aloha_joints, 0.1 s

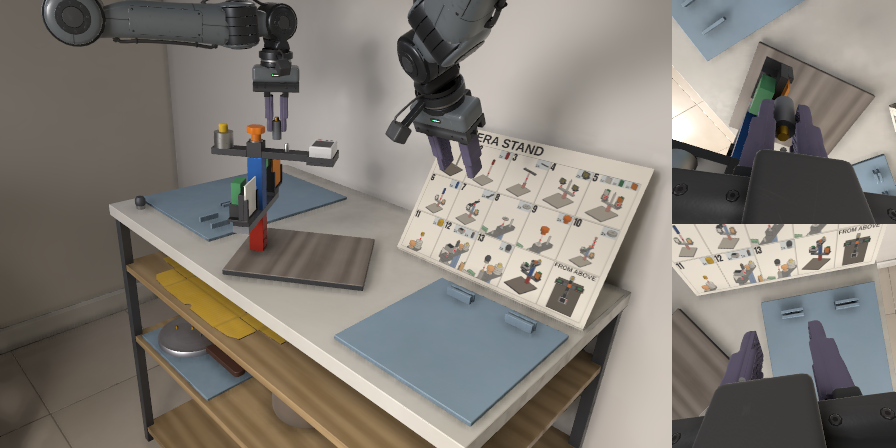R joints -11 65 -43 119 -2 -47 73, 350 -311 277, 53 0 -85, 0 -100 0, 43. L joints -12 7 -24 109 13 -94 62, 334 141 256, 1 0 -100, 78 -63 1, 19. Torso joints 761. Base. Camera -359 -756 511, 65 65 -39, 72 -69 4
[-0.213, 0.122, -0.416, 1.894, 0.233, -1.643, 1.088, 0.20, -0.193, 1.130, -0.746, 2.083, -0.034, -0.828, 1.276, 0.45, 0.761, 0.000, 0.000, 0.000]

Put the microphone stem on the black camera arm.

[-0.187, 0.174, -0.603, 1.959, 0.273, -1.706, 1.248, 0.00, -0.192, 1.130, -0.747, 2.084, -0.033, -0.828, 1.275, 0.45, 0.761, 0.000, 0.000, 0.000]
